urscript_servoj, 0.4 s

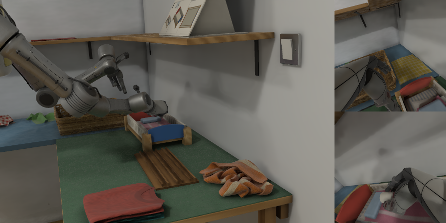R joints 42 8 -58 59 24 -12 88, 720 155 123, 0 85 -53, 100 0 -1, 23, tips 15 27 134, 26 66 135, 7 68 135, -11 47 60. L joints 22 15 -18 103 -22 -114 106, 616 330 222, 34 0 -94, 0 -100 0, 97, tips 9 5 134, 26 -107 136, 7 -107 136, -11 -44 72. Torso joints 847. Base. Camera 253 -1503 517, 30 93 -22, 95 -32 -7
servoj([0.7339, 0.1336, -1.0200, 1.0225, 0.4119, -0.2114, 1.5390]) # right
rq_move(198) # right
set_thumb([0.015, 0.027, 0.134]) # right
set_index([0.026, 0.066, 0.135]) # right
set_middle([0.007, 0.068, 0.135]) # right
set_ring([-0.011, 0.047, 0.060]) # right
servoj([0.3908, 0.2595, -0.3176, 1.7978, -0.3889, -1.9854, 1.8536]) # left
rq_move(18) # left
set_thumb([0.009, 0.005, 0.134]) # left
set_index([0.026, -0.107, 0.136]) # left
set_middle([0.007, -0.107, 0.136]) # left
set_ring([-0.011, -0.044, 0.072]) # left
set_torso([0.847])
set_base([0.000, 0.000, 0.0000])

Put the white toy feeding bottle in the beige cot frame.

servoj([0.7499, 0.0705, -1.0715, 0.8263, 0.4852, -0.0679, 1.4839]) # right
rq_move(234) # right
set_thumb([0.015, 0.040, 0.131]) # right
set_index([0.025, 0.059, 0.134]) # right
set_middle([0.006, 0.062, 0.133]) # right
set_index([0.025, -0.107, 0.136]) # left
set_middle([0.007, -0.108, 0.136]) # left
